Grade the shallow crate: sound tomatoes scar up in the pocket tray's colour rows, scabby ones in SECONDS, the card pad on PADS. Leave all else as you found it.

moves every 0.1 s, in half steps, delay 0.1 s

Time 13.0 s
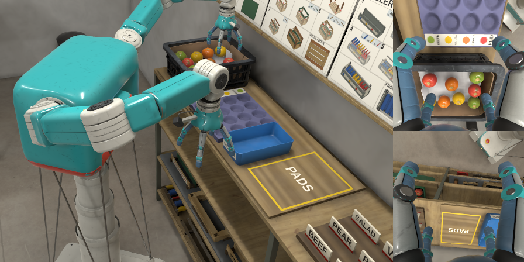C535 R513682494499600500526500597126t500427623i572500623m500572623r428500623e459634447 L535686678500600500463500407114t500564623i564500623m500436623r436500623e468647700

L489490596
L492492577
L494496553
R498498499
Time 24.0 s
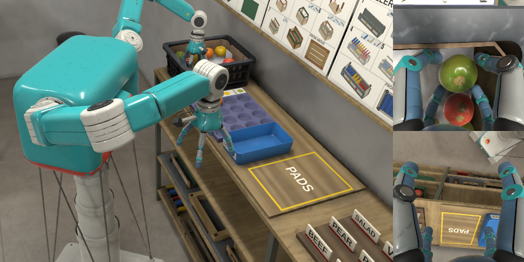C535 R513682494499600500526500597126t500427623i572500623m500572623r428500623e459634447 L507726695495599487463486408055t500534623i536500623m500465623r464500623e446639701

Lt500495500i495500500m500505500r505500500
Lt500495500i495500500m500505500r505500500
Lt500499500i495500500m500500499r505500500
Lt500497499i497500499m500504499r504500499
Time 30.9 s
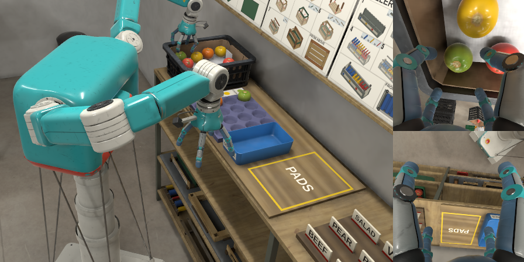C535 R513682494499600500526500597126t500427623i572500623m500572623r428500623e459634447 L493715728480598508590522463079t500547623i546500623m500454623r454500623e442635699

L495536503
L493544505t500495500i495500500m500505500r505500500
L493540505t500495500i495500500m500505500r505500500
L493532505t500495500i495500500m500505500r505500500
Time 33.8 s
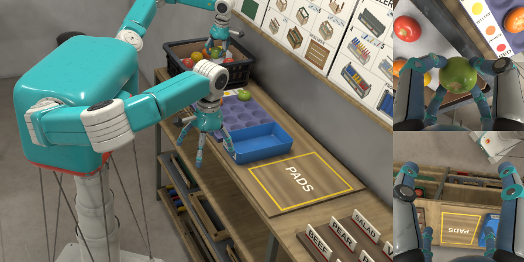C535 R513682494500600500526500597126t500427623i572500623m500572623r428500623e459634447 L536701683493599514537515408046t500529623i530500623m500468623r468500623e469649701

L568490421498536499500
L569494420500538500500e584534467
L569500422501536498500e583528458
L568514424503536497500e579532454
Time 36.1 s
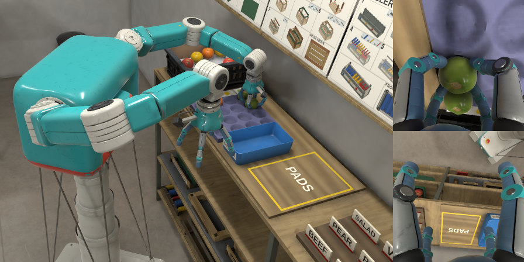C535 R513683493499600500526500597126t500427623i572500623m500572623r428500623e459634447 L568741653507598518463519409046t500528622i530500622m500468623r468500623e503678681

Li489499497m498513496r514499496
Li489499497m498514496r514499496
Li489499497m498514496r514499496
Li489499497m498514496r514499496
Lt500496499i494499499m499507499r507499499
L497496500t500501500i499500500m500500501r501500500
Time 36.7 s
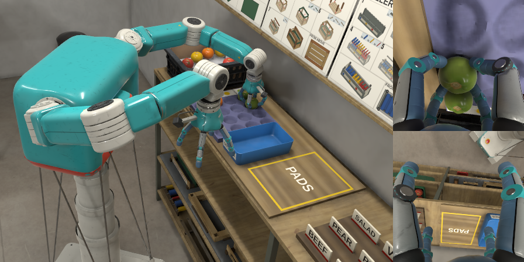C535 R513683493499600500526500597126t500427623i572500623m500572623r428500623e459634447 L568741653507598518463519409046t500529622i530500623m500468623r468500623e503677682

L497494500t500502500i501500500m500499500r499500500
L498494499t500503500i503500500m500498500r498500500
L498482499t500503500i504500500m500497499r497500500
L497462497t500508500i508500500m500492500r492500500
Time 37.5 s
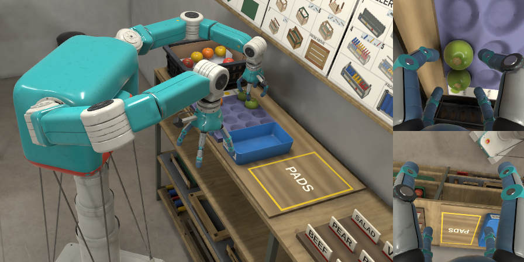C535 R513683493499600500526500597126t500427623i572500623m500572623r428500623e459634447 L565724655506598516463517409077t500545623i545500623m500455623r455500623e501670685

L443426548493500505500
L432442560492500506500m500499500r499500500
L426460568491500508500
L423472571491500508500
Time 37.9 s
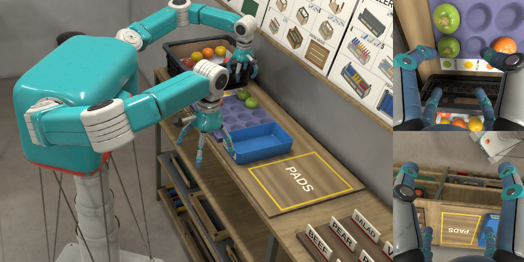C535 R513683494499600500526500597126t500427623i572500623m500572623r428500623e459634447 L549711669501600509462509408079t500547623i546500623m500454623r454500623e486660695

L422482573491500508500
L422486575491500508500
L422486575491500508500
L423486574493500508500
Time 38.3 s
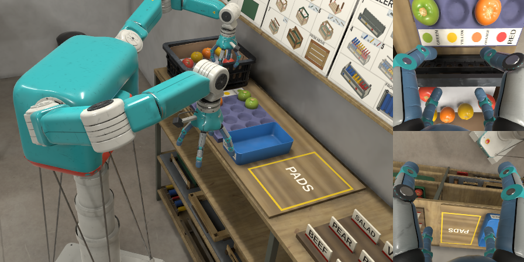C535 R513682494499600500526500597126t500427623i572500623m500572623r428500623e459634447 L532708685496600503462501407079t500547623i546500623m500454623r454500623e467648701

L422488573493500508500
L422490575492498506500e427458496
L422492575492498506500
L422496573493500505500
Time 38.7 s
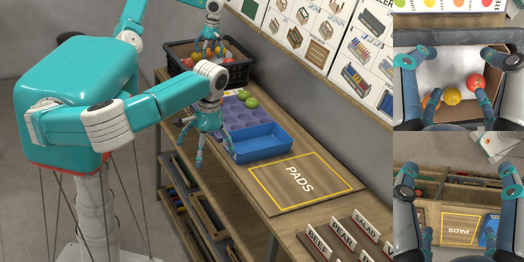C535 R513683494499600500526500597126t500427623i572500623m500572623r428500623e459634447 L515707701492600497463494407079t500547623i546500623m500454623r454500623e451638701

L426504568496500505500
L432516560
L448526545
L469534524
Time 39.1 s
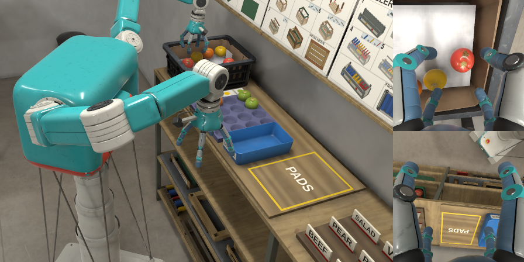C535 R513682494499600500526500597126t500427623i572500623m500572623r428500623e459634447 L503710712490599496463493407079t500547623i546500623m500454623r454500623e441633698

L485528508
hold
hold
hold
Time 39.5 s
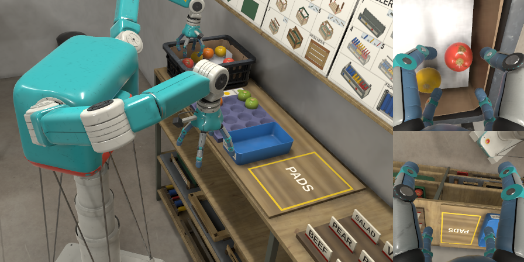C535 R513682494499600500526500597126t500427623i572500623m500572623r428500623e459634447 L501714713490599496463493407079t500547623i546500623m500454623r454500623e441633698

L497518500t500495500i495500500m500505500r505500500
L496538499
L494544498t500495500i495500500m500505500r505500500
L494540498498500499500t500495500i495500500m500505500r505500500
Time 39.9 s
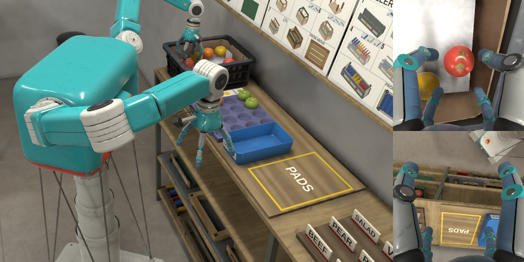C535 R513683494499600500526500597126t500427623i572500623m500572623r428500623e459634447 L500721713490599496463493407070t500542623i542500623m500458623r458500623e443634699

L496532499t500495500i495500500m500505500r505500500
L496524499t500495500i495500500m500505500r505500500
L497512500t500495500i495500500m500505500r505500500
Lt500495500i495500500m500505500r505500500
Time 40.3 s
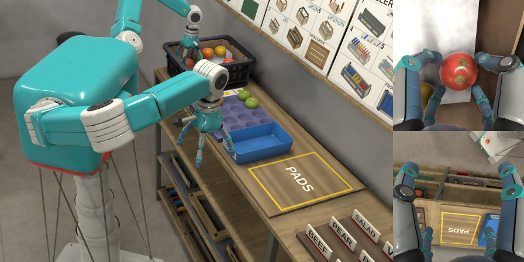C535 R513682494499600500526500597126t500427623i572500623m500572623r428500623e459634447 L500726712491599496463493407059t500536623i537500623m500463623r463500623e445636700

Lt500496500i495500500m500505500r505500500
Lt500501500i495500500m500505500r505500500
Li495500500m500505500r505500500
Li500500501m500501500r505500500
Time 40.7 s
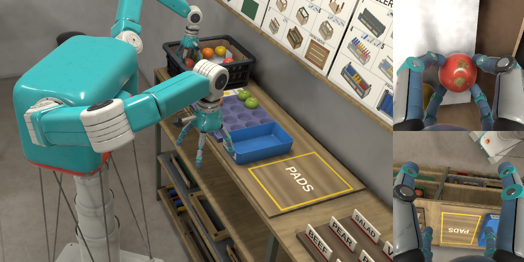C535 R513682494499600500526500597126t500427623i572500623m500572623r428500623e459634447 L500726713491599496463493407054t500535623i532500623m500468624r469500624e445636700

Li499500500m500501500r501500500
Lt500496499i494500498m500507498r506500498
Lt500492498i488500496m500512496r511500496
Lt500490498i485500495m500515495r514500495
L500500500
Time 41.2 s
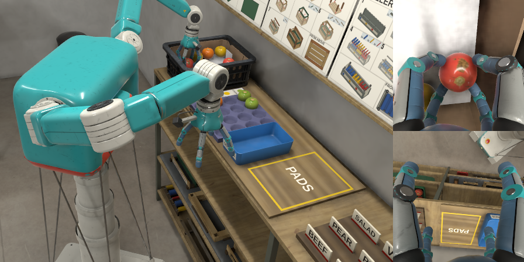C535 R513682494499600500526500597126t500427623i572500623m500572623r428500623e459634447 L500726713491599496463493407050t500533622i531500623m500469623r471500623e445636700

hold
hold
L501476498
L505450497
L512426489
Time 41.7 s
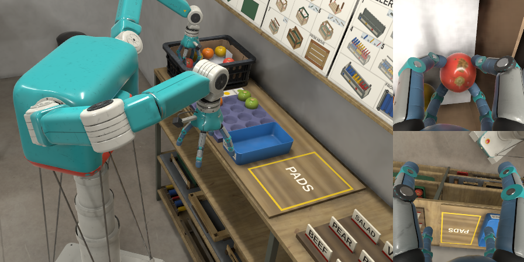C535 R513683494499600500526500597126t500427623i572500623m500572623r428500623e459634447 L500723712491599496463492407048t500532623i530500623m500470623r472500623e443635699

L518412479
L531414458501500498500
L542428439e507506504
L551450422501500498500
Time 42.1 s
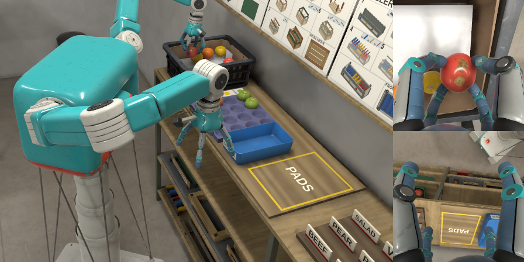C535 R513682494500600500526500597126t500427623i572500623m500572623r428500623e459634447 L506706705492600496463493407048t500532623i530500623m500470623r472500623e442633698

L557470415503500497500
L557490409501500496500
L557502406
L557506406501500496500
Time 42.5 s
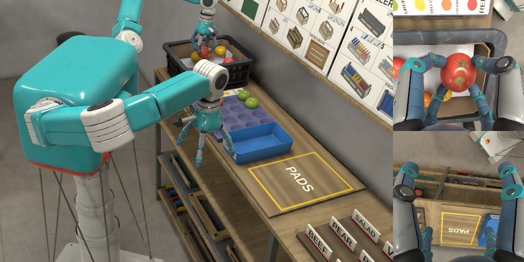C535 R513683493500600500526500597126t500427623i572500623m500572623r428500623e459634447 L518702686494600497463495407048t500532623i530500623m500470623r472500623e454639701

L558508408
L557508409501500496500
L557508406501500496500
L557508406501500496500
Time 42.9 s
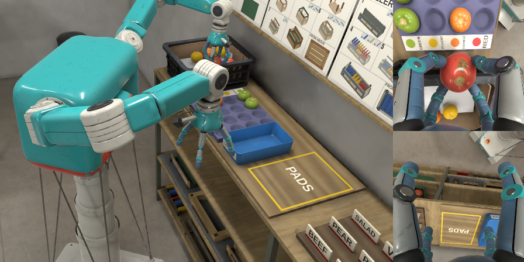C535 R513682494500600500526500597126t500427623i572500623m500572623r428500623e459634447 L533704663496600499462497407048t500532623i530500623m500470623r472500623e473652700

L557508406501500496500
L557508406501500496500e590544456
L557508406501500493500e585534447
L557508406e582534439
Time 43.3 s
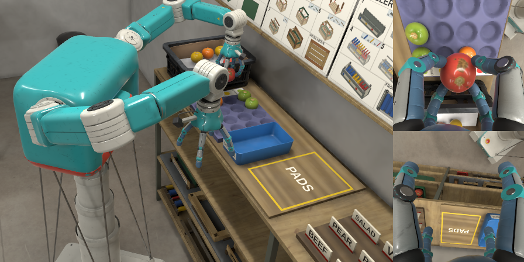C535 R513683494500600500526500597126t500427623i572500623m500572623r428500623e459634447 L544707645498600500463499407048t500532623i530500623m500470623r472500623e493662691

L555508408501500496500
L555508408501500496500
L555508408501500496500i487499496r512499496
L555510408501500496500i487499496r512499496
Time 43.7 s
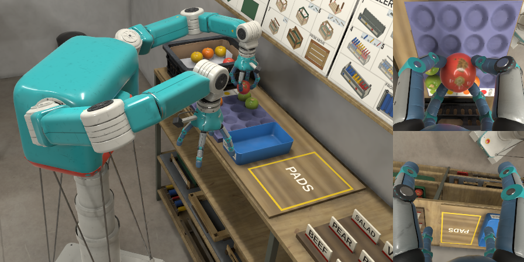C535 R513682493500600500526500597126t500427623i572500623m500572623r428500623e459634447 L557709625501600501463501407048t500532623i530500623m500470623r472500623e509668674

L555514408501500496500i487499496r512499496
L555522408501500496500i487499496r512499496
L552532412501502496500i487499496r512499496
L548550423501502496500i487499496r512499496
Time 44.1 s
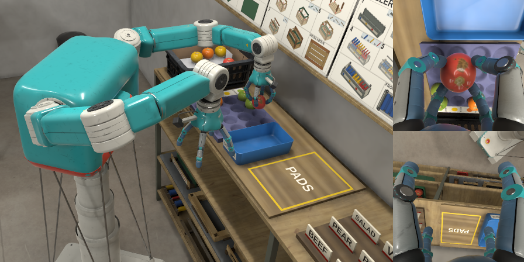C535 R514683493500600500526500597126t500427623i572500623m500572623r428500623e459634447 L571715602504600502462503407048t500532623i530500623m500470623r472500623e519671653

L542564436501500496500i487498496r512498496
L531570455i487498496r512498496
L520570470500500497500i487498496r512498496
L513564485i487498496r511498496
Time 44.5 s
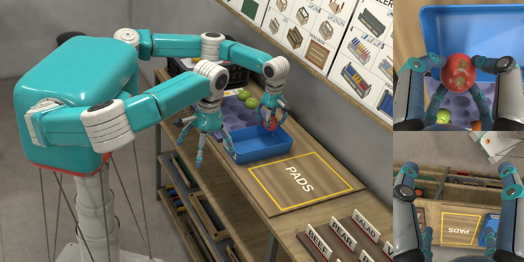C535 R514683493499600500526500597126t500427623i572500623m500572623r428500623e459634447 L578728592505600503462505407048t500532623i530500623m500470623r472500623e522678638

L507554492i487498496r511498496
L503538497i487498496r511498496
L500528500i487498496r511498496
Li487498496r511498496
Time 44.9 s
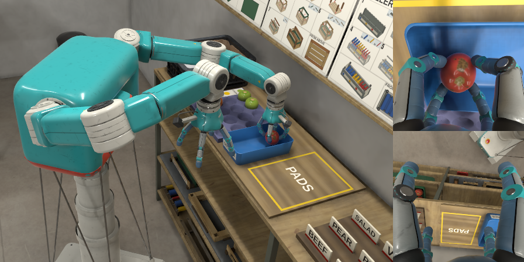C535 R513683493499600500526500597126t500427623i572500623m500572623r428500623e459634447 L580740591506600503463505407048t500532623i530500623m500470623r472500622e522683636

L497500500t500492497i487498496r511498496
L498496499i487498496r511498496
Li487498496r511498496
Li487498496r511498497
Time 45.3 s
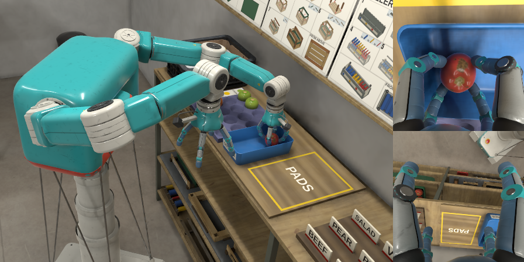C535 R513683493499600500526500597126t500427623i572500623m500572623r428500623e459634447 L580741590506600503463505407048t500532622i530500623m500470623r472500622e522683636

Li487498496r511498497
Li487498496r511498497
Li487498496r511498496
L497494500t500493498i487498496r511498496
Li487498496r511498496
Li487498496r511498496
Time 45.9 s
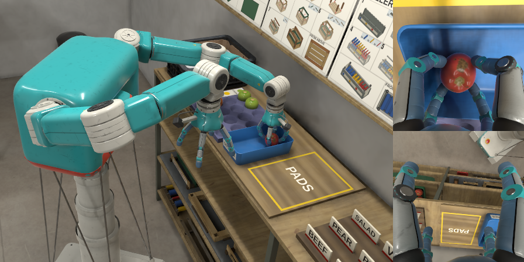C535 R513683493499600500526500597126t500427623i572500623m500572623r428500623e459634447 L580741590506600503462505407048t500532622i530500623m500470623r472500622e522683636

L499496502i487498496r511498497
Li487498496r511498497
Lt500496499i493499498m500507498r506499498
Lt500499500i500500501m500501500r501500500
L497494500t500501500i502500500m500498500r499500500
L497492500t500503500i502500500m500497500r497500500
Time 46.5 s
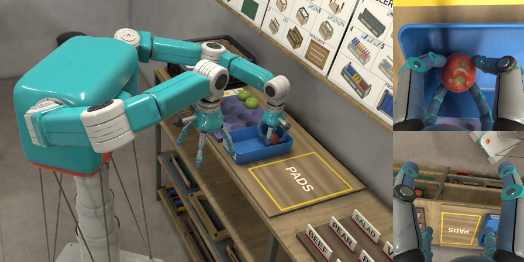C535 R513683493499600500526500597126t500427623i572500623m500572623r428500623e459634447 L580741591506600503462505407051t500533622i533500623m500468623r470500623e522683636

L497480500t500504500i503500500m500497500r496500500
L494462500t500508500i508500500m500492500r489500500
L491440508t500511501i513500500m500487500r485500500
L483420520
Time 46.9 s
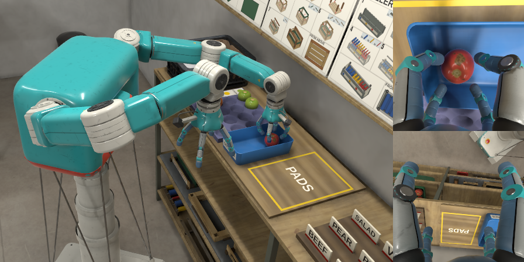C535 R514683493499600500526500597126t500427623i572500623m500572623r428500623e459634447 L579731592506600503463505407070t500543623i541500623m500459623r459500623e522679638

L475416539
L463424561t500502500
L458440580i502500500
L451456590502500501500t500501500
